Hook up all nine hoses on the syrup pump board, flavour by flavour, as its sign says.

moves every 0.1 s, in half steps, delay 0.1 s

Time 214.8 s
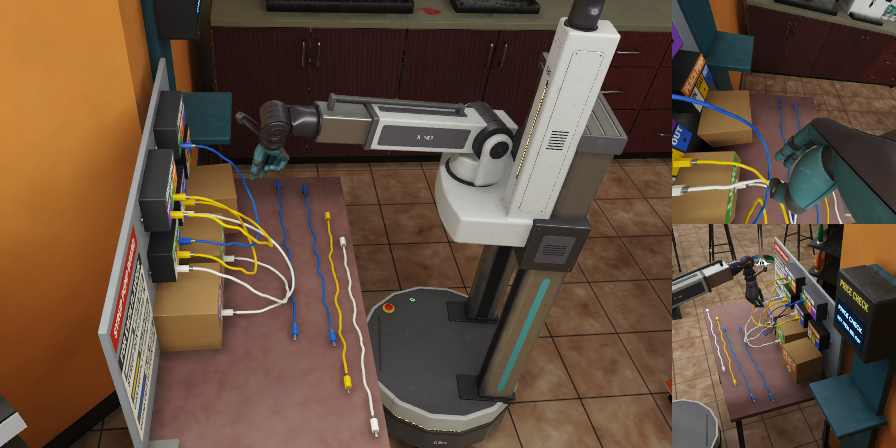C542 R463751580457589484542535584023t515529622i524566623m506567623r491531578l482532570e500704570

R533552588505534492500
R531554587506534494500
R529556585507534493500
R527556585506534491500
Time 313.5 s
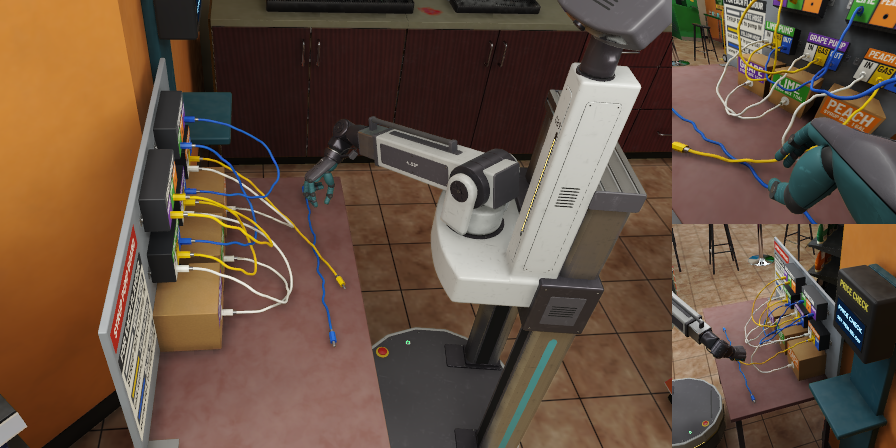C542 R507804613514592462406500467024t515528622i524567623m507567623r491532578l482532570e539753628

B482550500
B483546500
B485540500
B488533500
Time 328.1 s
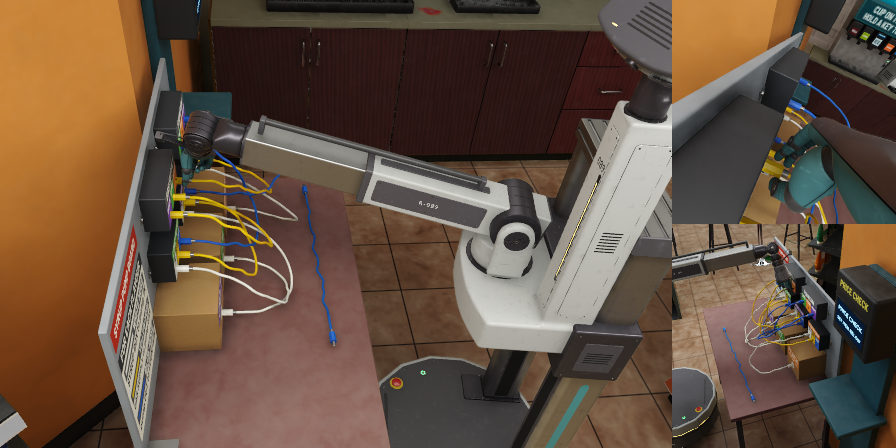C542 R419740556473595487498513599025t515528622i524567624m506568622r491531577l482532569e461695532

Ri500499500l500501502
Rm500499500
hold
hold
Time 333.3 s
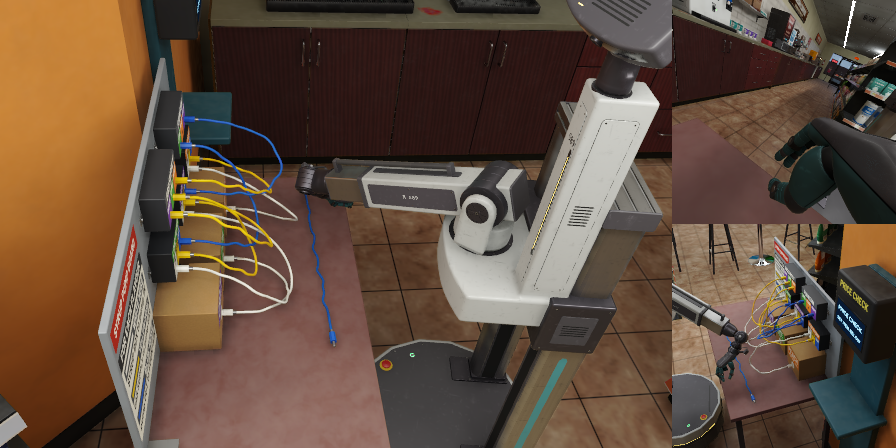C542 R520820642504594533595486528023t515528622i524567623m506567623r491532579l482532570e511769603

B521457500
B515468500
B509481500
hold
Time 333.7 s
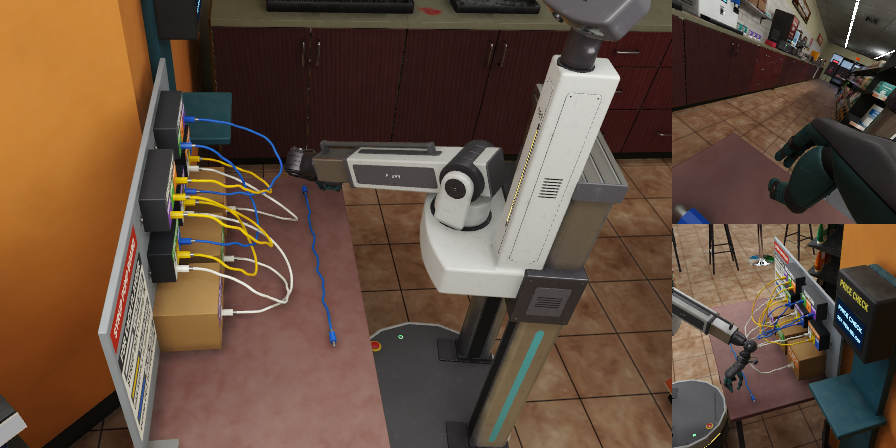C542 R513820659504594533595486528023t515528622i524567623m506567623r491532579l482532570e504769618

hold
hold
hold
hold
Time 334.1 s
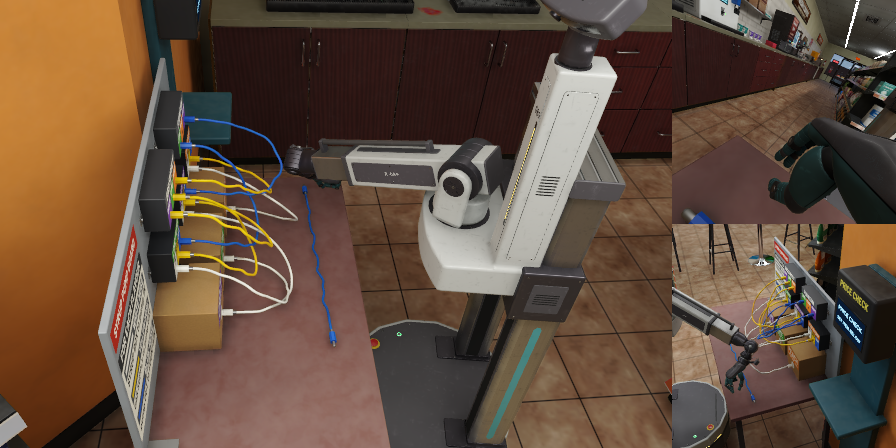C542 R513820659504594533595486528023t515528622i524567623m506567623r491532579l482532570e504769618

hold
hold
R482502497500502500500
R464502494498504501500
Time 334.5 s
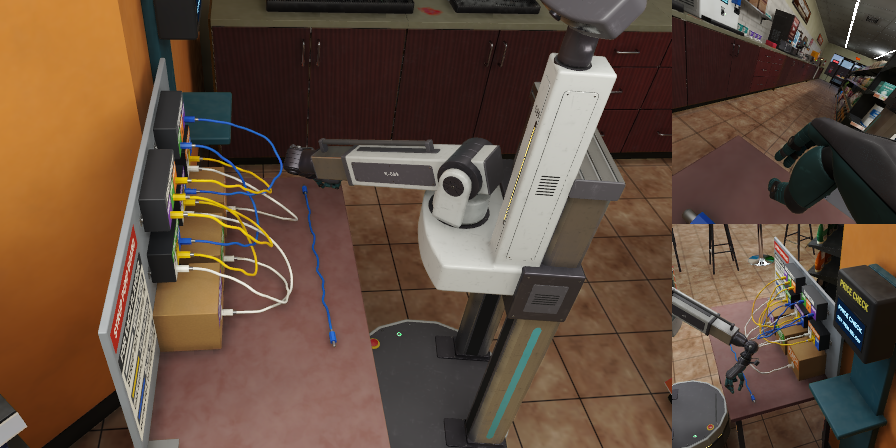C542 R512820659504594533595486528023t515528622i524567623m506567623r491532579l482532570e503769618

R437506490498508501500
R421508486497508502500
R430508487497506502500
R454506491
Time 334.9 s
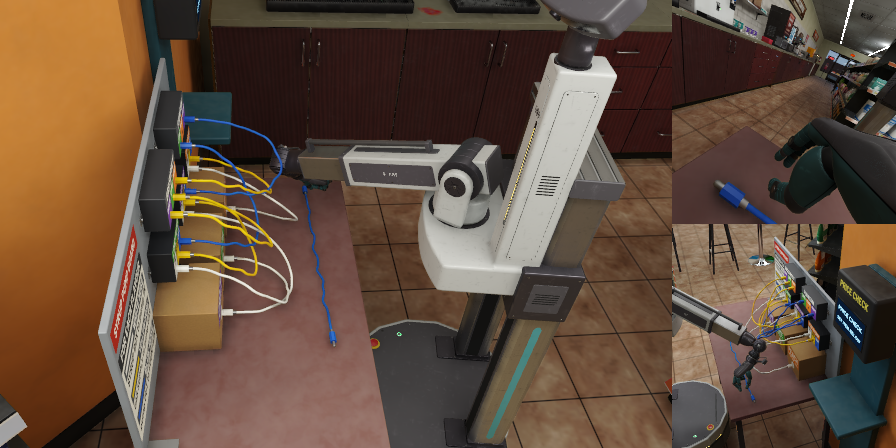C542 R499821657505595532597488523023t515528622i524567623m506567623r491532579l482532570e489770619

R478502495
hold
hold
R498500501
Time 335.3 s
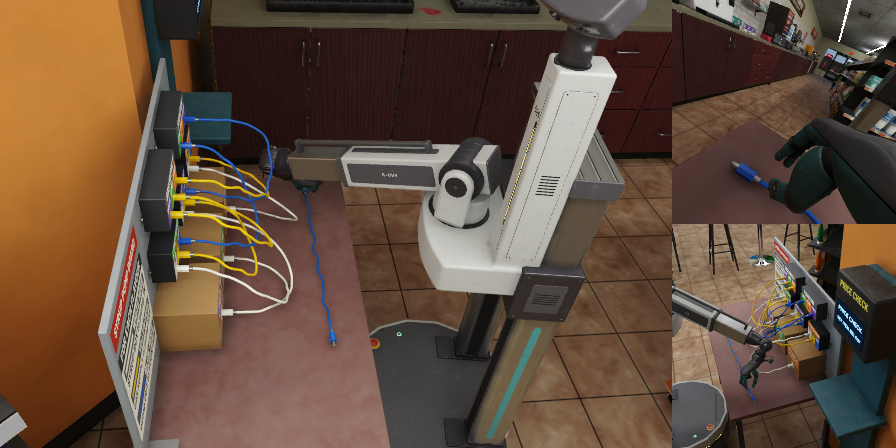C542 R494822656504595531597488523023t515528622i524567623m506567623r491532579l482532570e487770618

R497500502501502502500
R495502510501504502500
R494506520500506500500
R490514530500508500500
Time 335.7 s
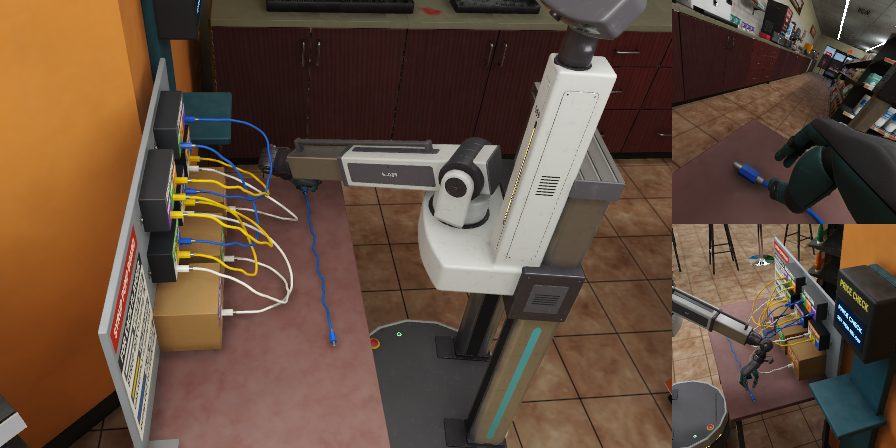C542 R494822658505595531597489520023t515528622i524567623m506567623r491532579l482532570e485771621

R490520532503508501500
R490524522
R495526510500502500500
R498526504
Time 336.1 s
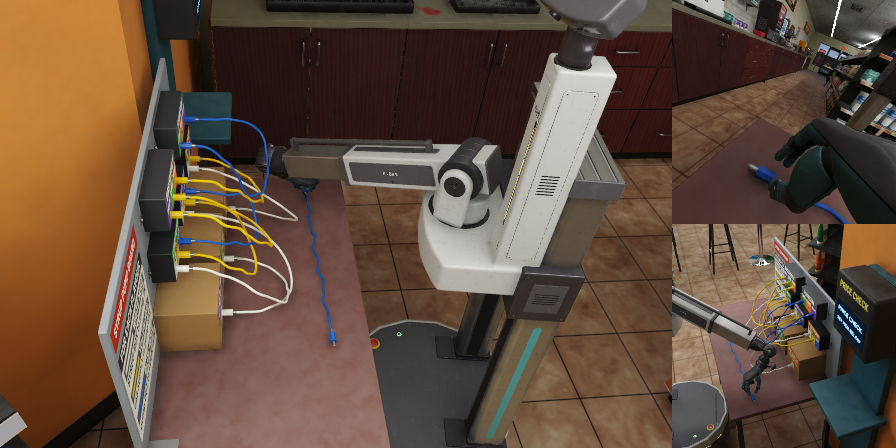C542 R492827663506595532598489516023t515528622i524567623m506567623r491532579l482532570e482776626

R500526500
R499522498
R496518500
R496510500
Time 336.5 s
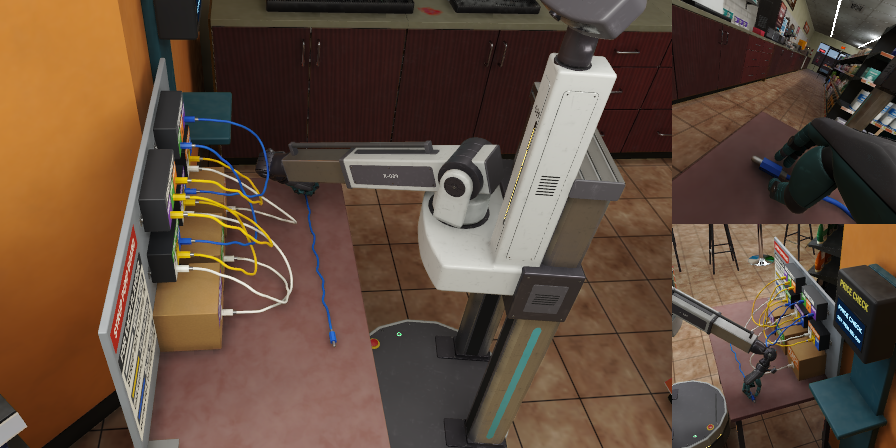C542 R492832663506595532598489516023t515529622i524567623m506567623r491532579l482532570e482780627

hold
hold
Rt500501500i500495499m500499500
Rt500504500i500492498m500495500
Ri500493499
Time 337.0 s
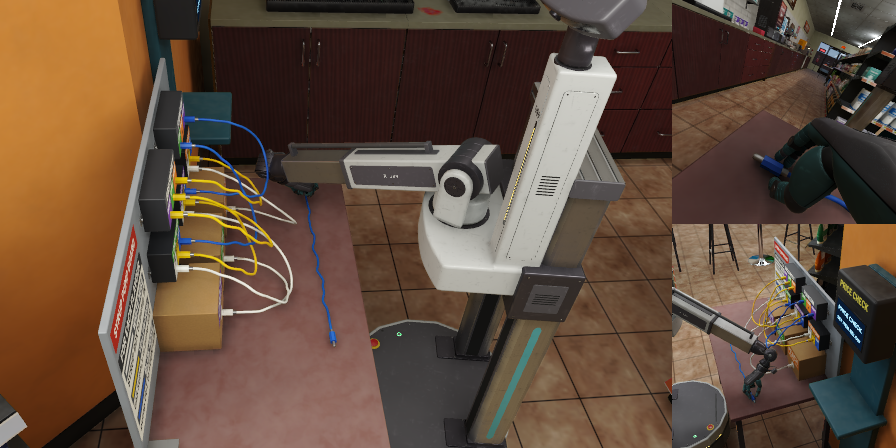C542 R492832663505595532598489516021t515530622i524564623m506566623r491532579l482532570e482780626

Rt500504500i500497500m500495500
Rt499499500i500504501m500495500
Rm500495500
Rm500495500
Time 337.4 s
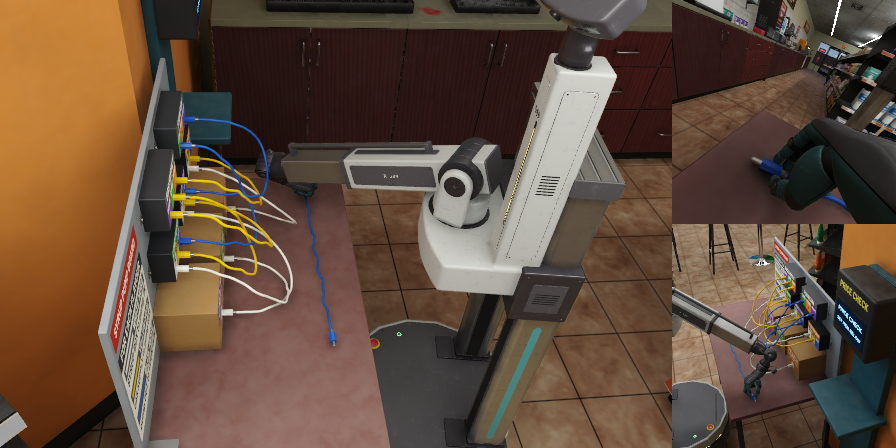C542 R492832663505595532598489516015t516532622i524562623m506560623r491532579l482532570e482780626

Rt499501500i500498500m500499500
Rt500508498i499493499m500497498r500499497l501500499
Rt501515495i498490498m499494497r500499496l501499496
Rt501518493i498490497m499492495l502499496
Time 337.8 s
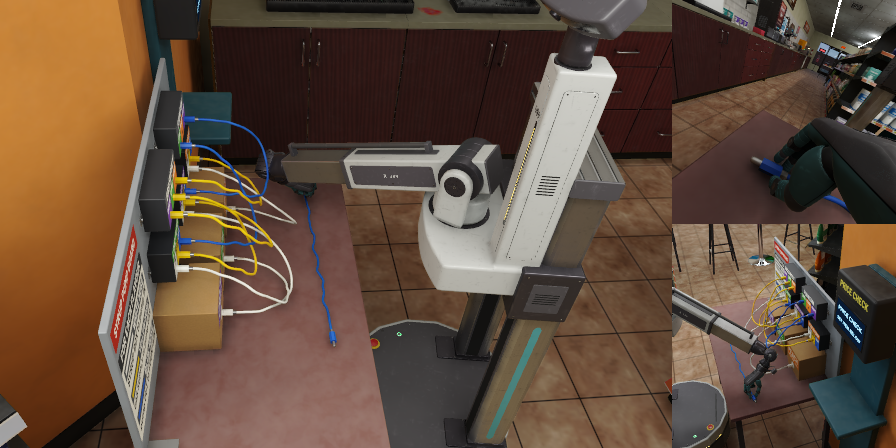C542 R492832663506595532598489516012t516532622i524561623m507558623r491531578l482532570e482780626

Ri499492498m499492496r500499496l502499496
Rt502517494i499491498m500491496r500499496l502500496
Rr500499496l501499496
Rr500499496l501499496
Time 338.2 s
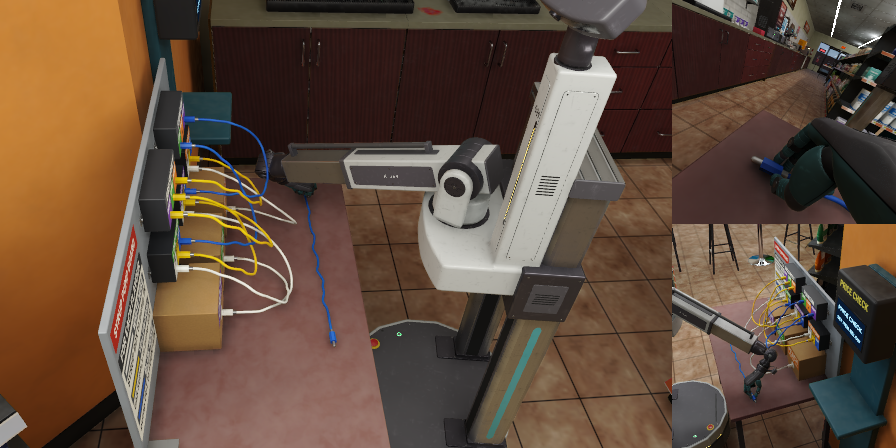C542 R492832663506595532598489516011t515534621i524560622m506558622r491530574l483531565e482780626

R500500500t502518493i499491497m499491496r500499496l500499496
R506494506499500506500
R511486514496498512500r500499496l500500498
R522470528491496520500r500499496l500501498
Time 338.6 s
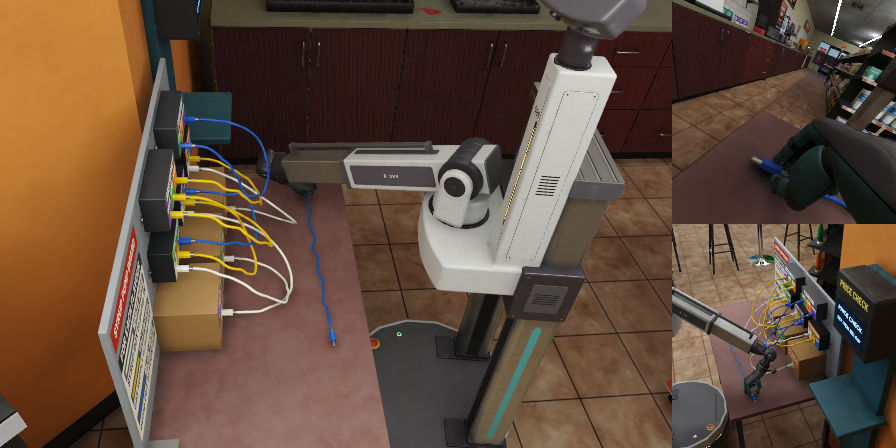C542 R493832664503595531598492516011t516533621i524560622m507558623r492529570l483530559e485777628

R527454540488494526500
R526440545487490529500r500500496l500501498
R518432548487484529500
R505426549489478528500
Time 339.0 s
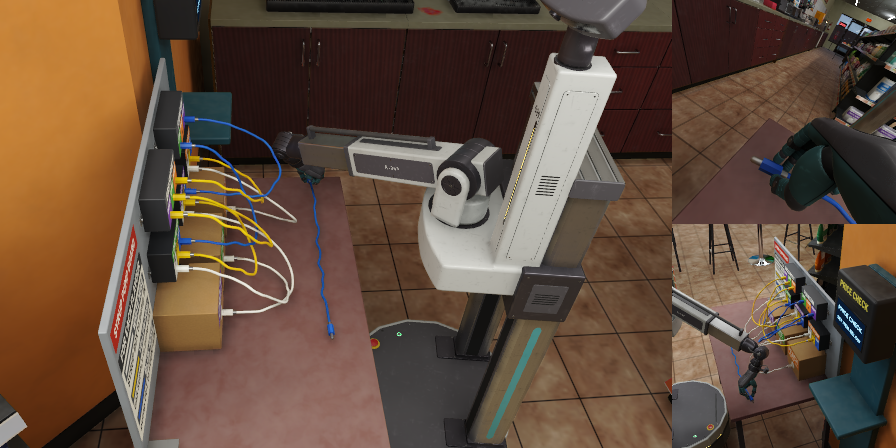C542 R497823671485596523597510520011t516533621i524560622m507558623r492528567l483531557e496765635

R494426546490476525500r500500497
R482428539491472520500
R473430533492468517500
R464434525492466514500
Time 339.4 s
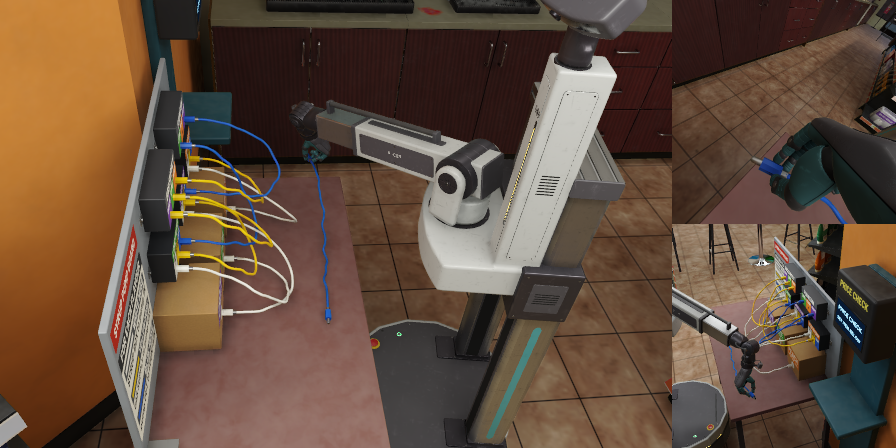C542 R495804681463592508587532538011t516533621i524560622m507558623r492528564l483531556e508744646

R455440519493466511500
R450446510495466510500
R444450504495464510500
R441456496495464508500
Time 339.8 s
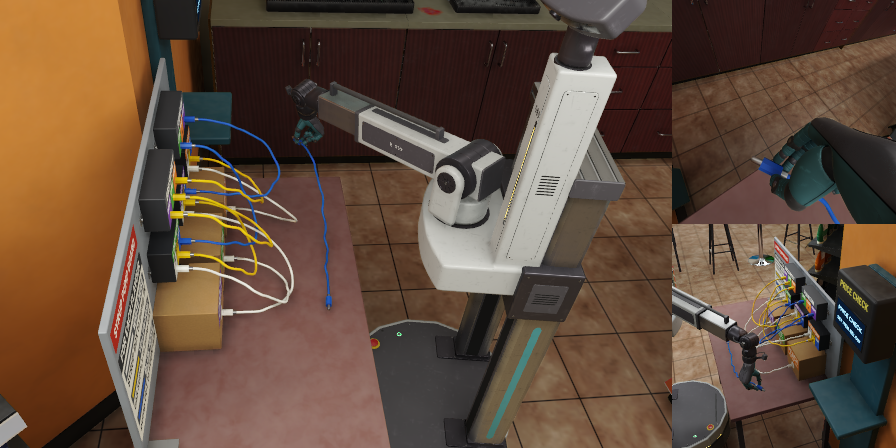C542 R486793684455589494573540555011t516533621i524560622m507558623r492528564l483531556e507736650

R435460491494464506500
R434466485494466506500
R430468478494464506500
R430474471495464503500
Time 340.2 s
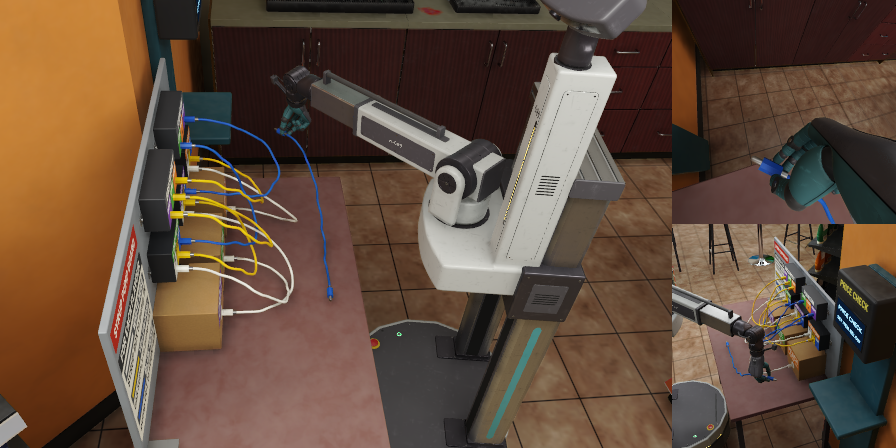C542 R471783681455586476551546573011t516533621i524560622m507558623r492528564l483531556e498726652

R429480466495464503500
R427484458495464503500
R427488451495464503500
R423492444496464500500
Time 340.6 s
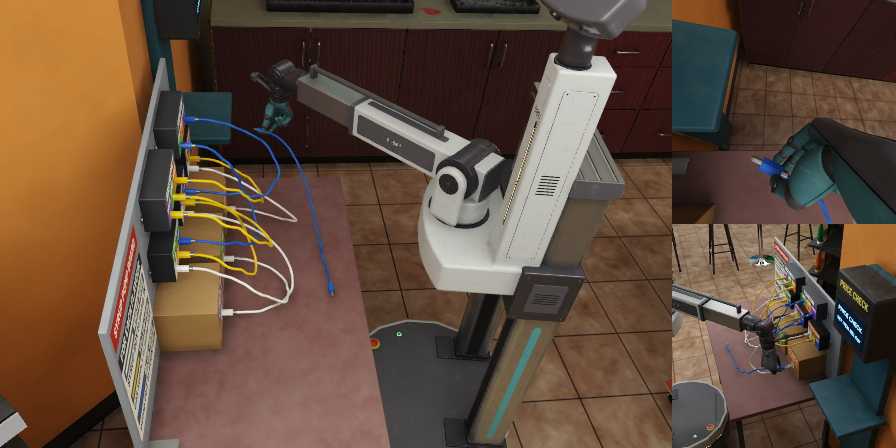C542 R455778672463585462528550582011t516533621i524560622m507558623r492528564l483531556e486723649

R420496439496464500500
R418502436496466500500
R418504436497470499500
R414506438499476498500
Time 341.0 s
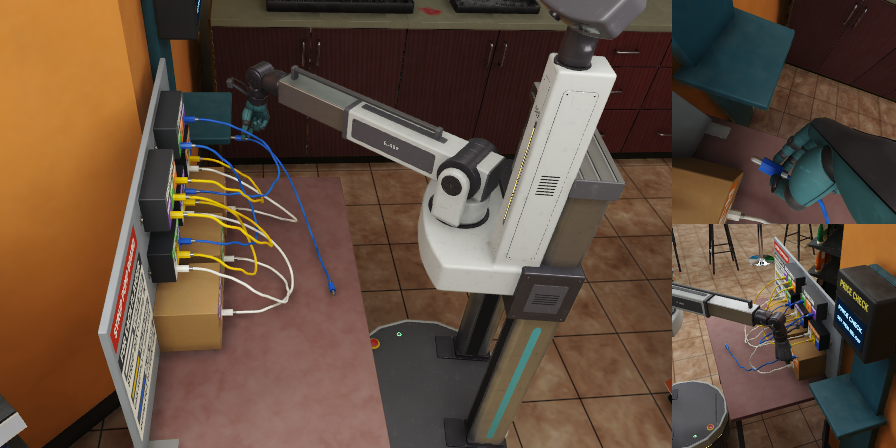C542 R438778658475583451506552585011t516533621i524560622m507558623r492528564l483531556e470723642

R420506446499482498500
R438504461499488498500
R460502478499494498500
R482502490
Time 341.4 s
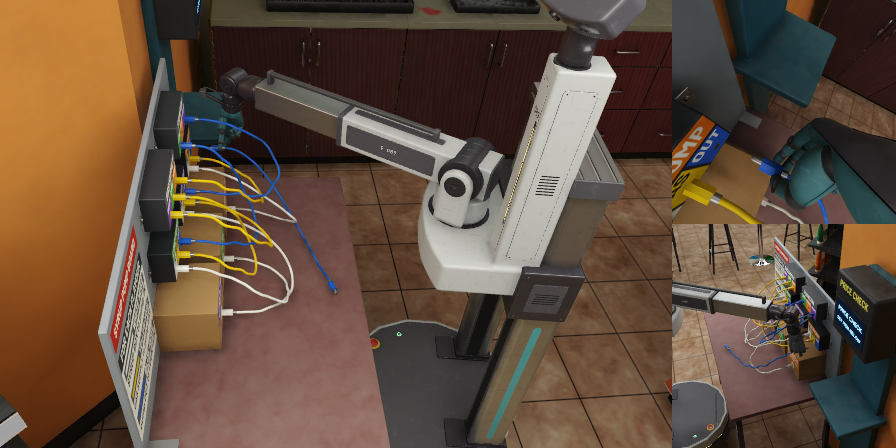C542 R423779648483584448497552585011t516533621i524560622m507558623r492528564l483531556e457724636

hold
hold
hold
hold
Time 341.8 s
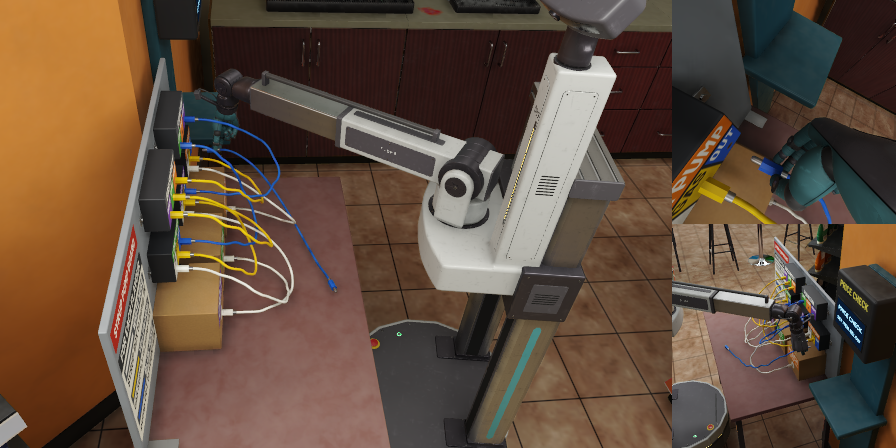C542 R422779647483583448496553585011t516533621i524560622m507558623r492528564l483531556e457724636

R487498498
R476498499499500503500
R467498497
R466498495500502500500
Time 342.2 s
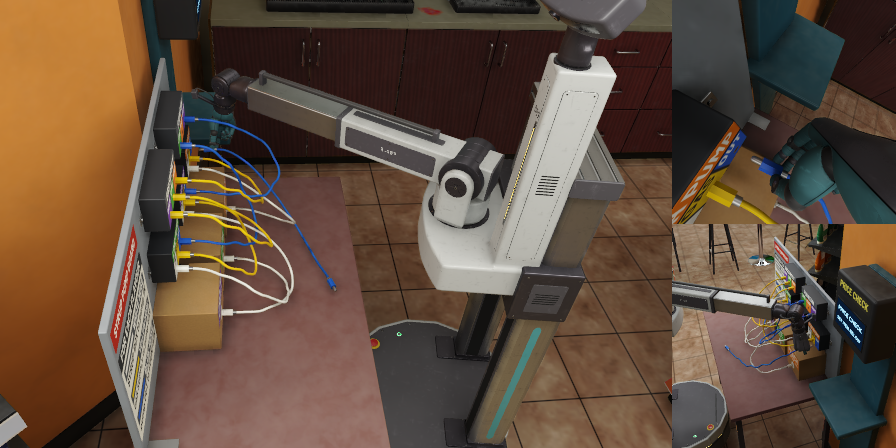C542 R417779647482583447496553585011t516533621i524560622m507558623r492528564l483531556e453724636

R470500497
R477500498
R483500499
R486500500501500502500
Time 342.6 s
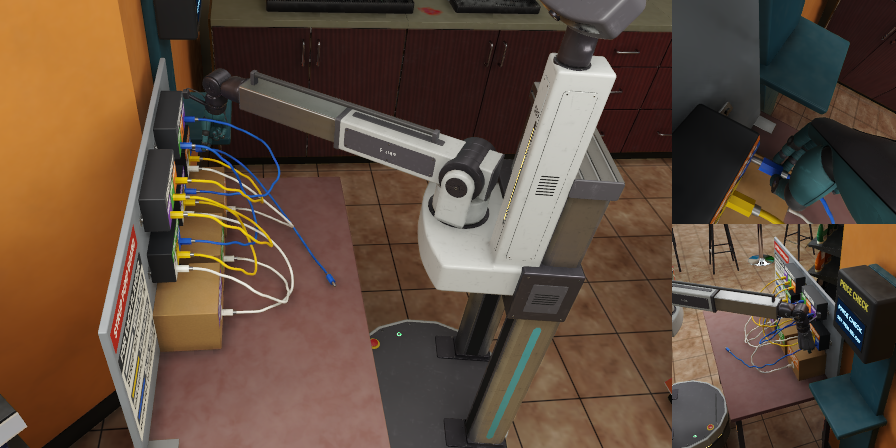C542 R412779646481583448497553585011t515533621i524560622m507558623r492528564l483531556e448724636

hold
hold
R496500498
hold
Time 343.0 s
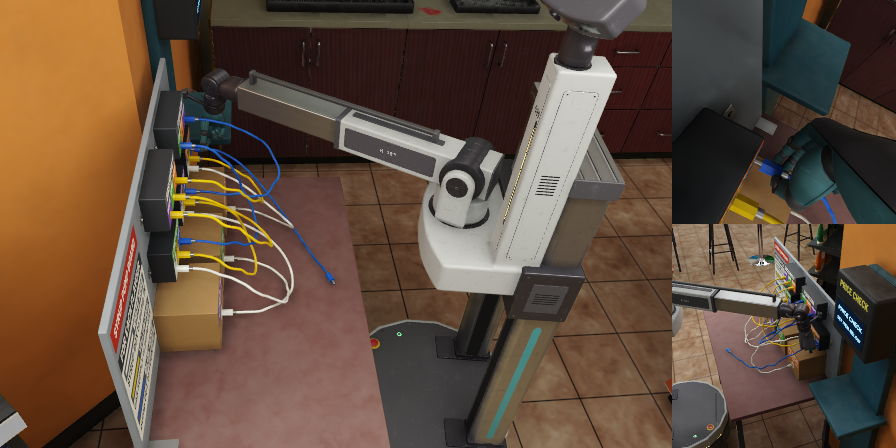C542 R412779646481583448496552585011t515533621i524560622m507558623r492528564l483531556e448724636

Rt503522491i497489497m499488495r500501499l501500502
R494500499499502503500t505532485i496483495m498483492
R492500498499504506500t505533483i497482494m498482491
R486500497l500500501
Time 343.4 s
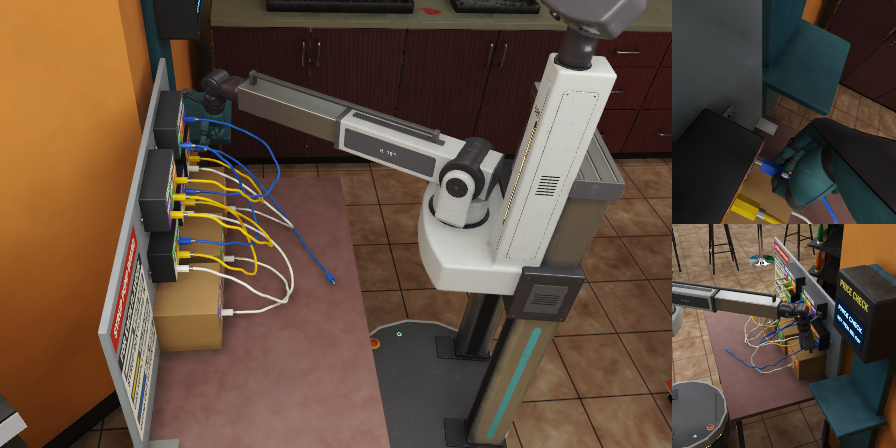C542 R411779646478583448497553585009t514534621i523559622m506558623r492529565l483531557e448724636

R482502494t506534482i497481493m499481490
R480500491501500502500
R478500490t506535482i495481493m497479490
R478502490
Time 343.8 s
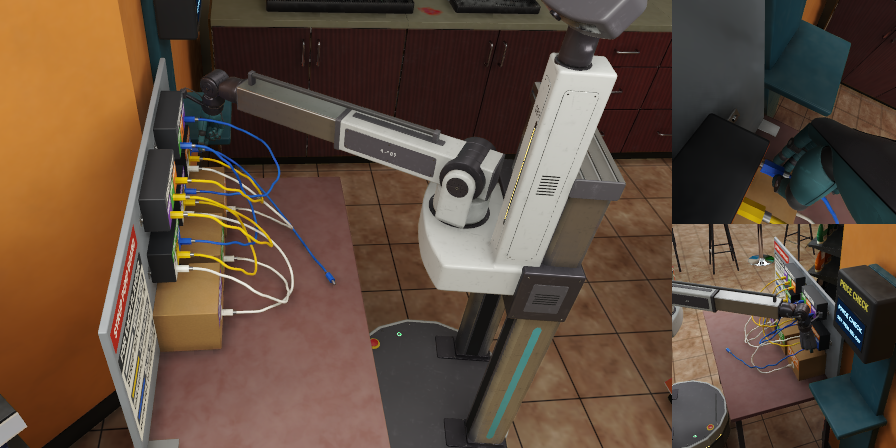C542 R409779646478583449497552585009t512535621i523559622m505558624r492529564l483531557e446724635

R475504490
hold
hold
R486504492t506533484i496483494m498481490
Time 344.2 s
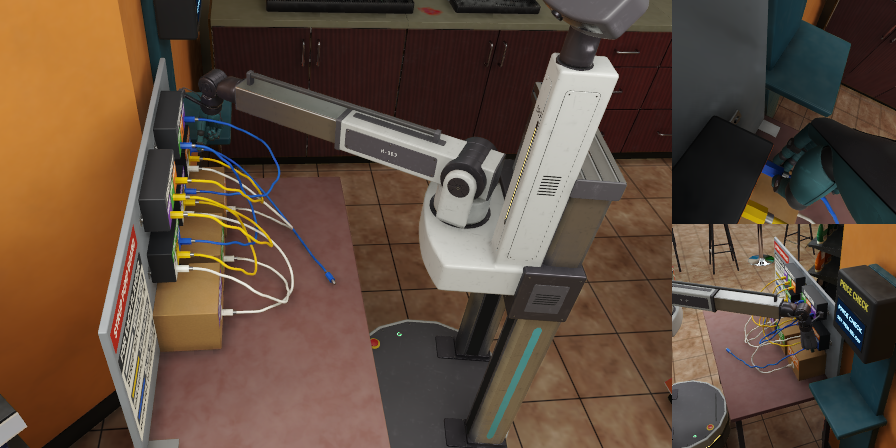C542 R409779646478583449498552585009t513534622i524558622m507557624r492529564l483531557e445724635

R492502495t506530486i497484494m498482491
R499502498t506529487i497485495m498483492
R506502499t506527488i498486495m499484492
R503502498t505527489
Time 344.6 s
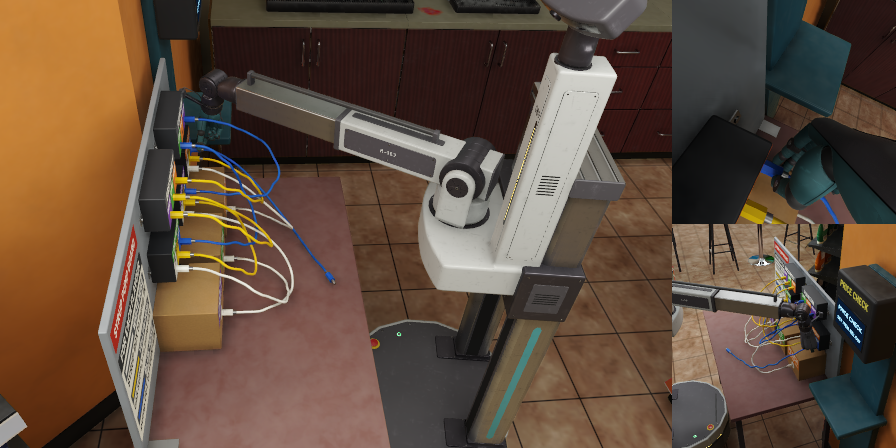C542 R409779646478583448497552585009t515534622i524558622m507557624r492529564l483531557e447724635

Rt503526489i497487496m498485493
hold
Rt504526489
R502502499
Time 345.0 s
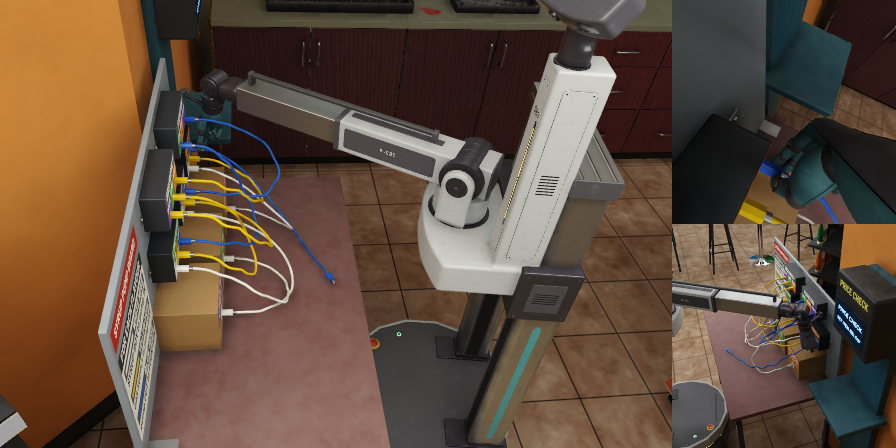C542 R409779646477583448496552585009t515533622i524558622m507557624r492529564l483531557e447724635

Rt503523491i498490497m499488494r500500499l501500502
Rt501513495i499497499m499497496r500500504l501499505
Rt500500499i500506501m500506499r499501507l500500508
Rt500496499i500509501m500510499r499502512l499500508
Rt500495500i500509501m500510500l499501506
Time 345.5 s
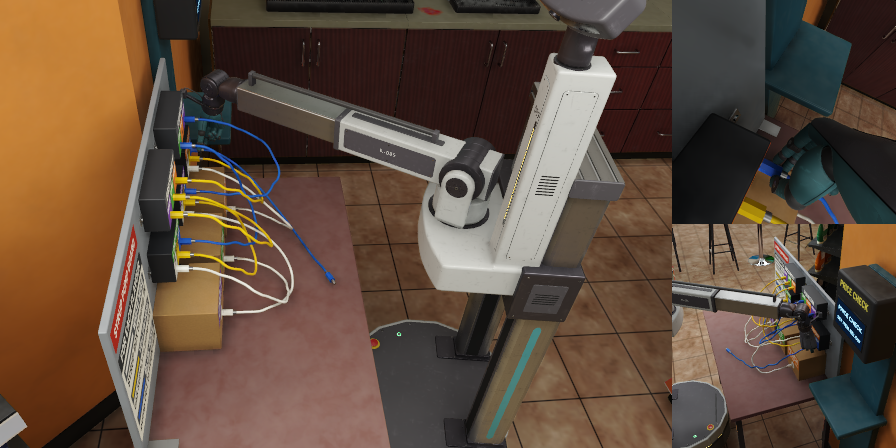C542 R409779646477583448496552585016t515531622i524562623m507562623r492530572l483531563e447724635

Rt500496500i500505500m500506500
Rt500498500m499501500l500501506
Ri500499500l500501505
Rm500499500
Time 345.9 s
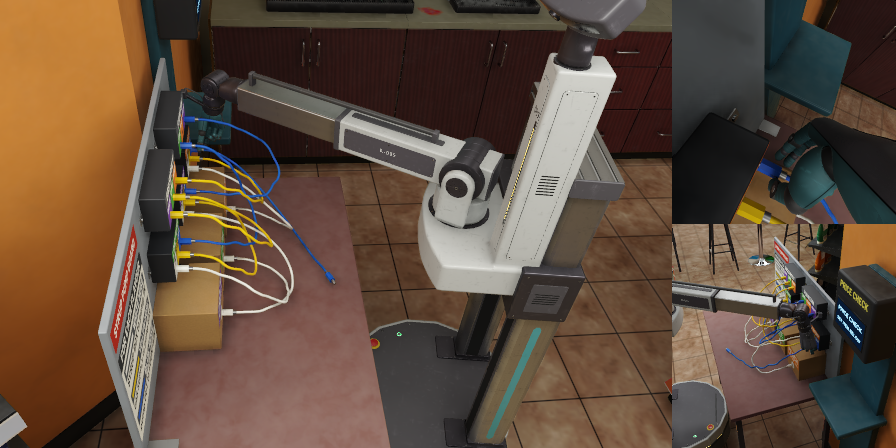C542 R410779646477583448496552585024t515528622i524567623m506567623r491531578l482532569e447724635

Rt500501500
hold
hold
R507490507501498502500
R521478515501492502500
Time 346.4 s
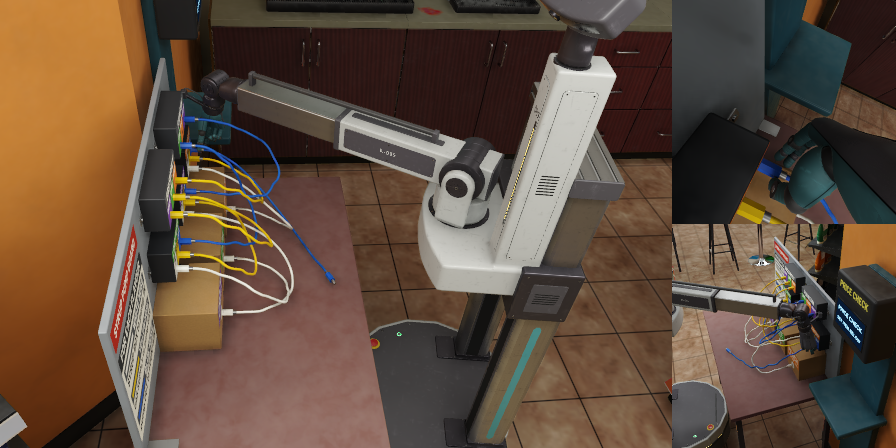C542 R410779646477583448496552585023t515529622i524566623m507566623r491531578l482532570e448724636

R545470524505482504500
R567470529506474506500
R580476526509470506500
R582484522509466506500
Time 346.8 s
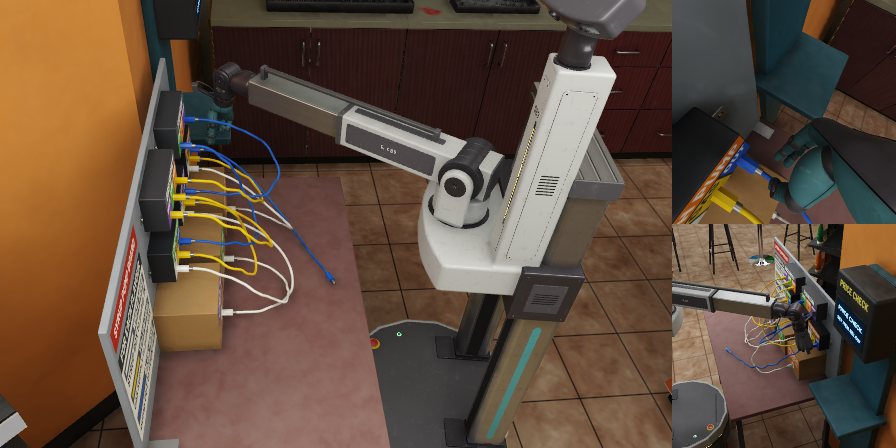C542 R422773652482584449481549585023t515529622i524566623m507566623r491531578l482532570e463719640

R579494517508464505500
R577498511508464505500
R575502507509466506500
R574504506509466506500
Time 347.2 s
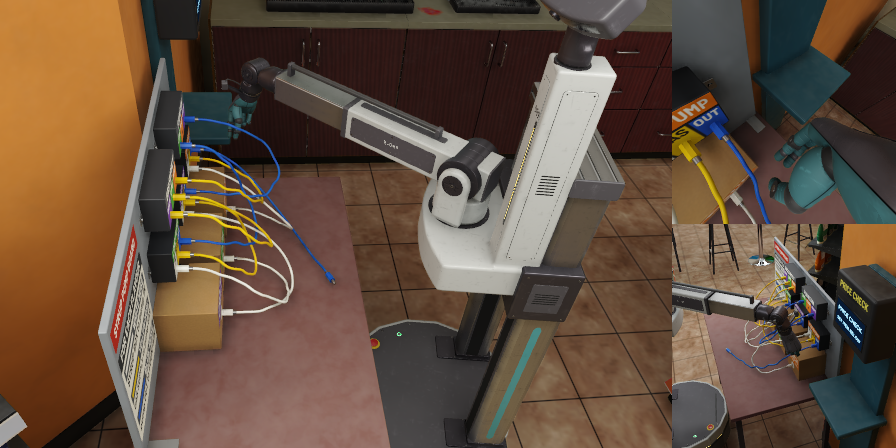C542 R440771655492587451457541580023t515529622i524566623m507566623r491531578l482532570e481719643

R571508501506464506500
R569510497506464506500
R566512497507464507500
R564514493507464507500
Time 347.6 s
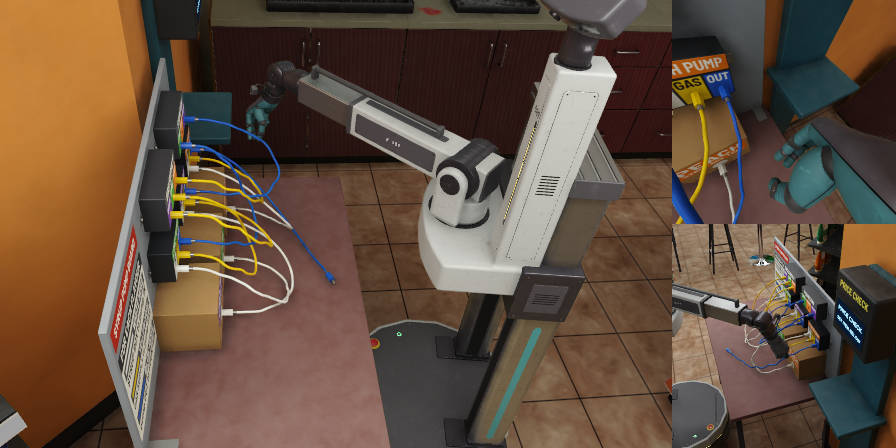C542 R456773655500589455435534568023t515529622i524566623m507566623r491531578l482532570e497722644

R562516490505466508500
R560518486505466508500
R558520483504464507500
R557520481504464507500
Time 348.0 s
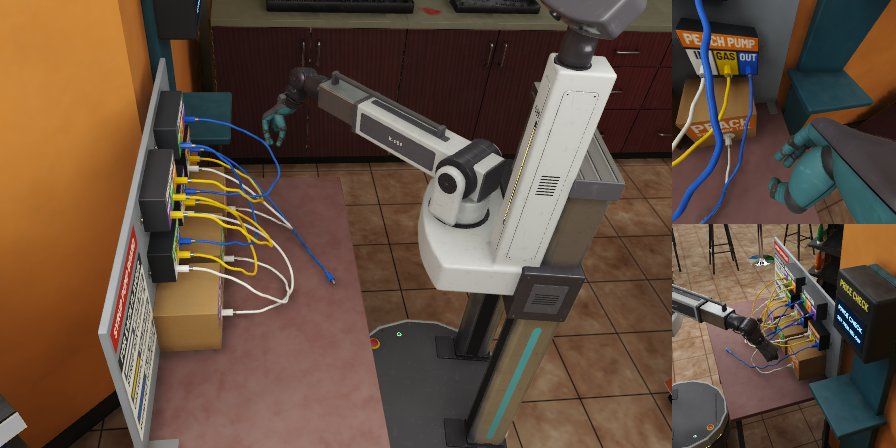C542 R470777653505592460417526549023t515529622i524566623m507566623r491531578l482532570e511726644

R553522479504466510500
R551526476504466510500
R549528472504464510500
R547528469502464511500
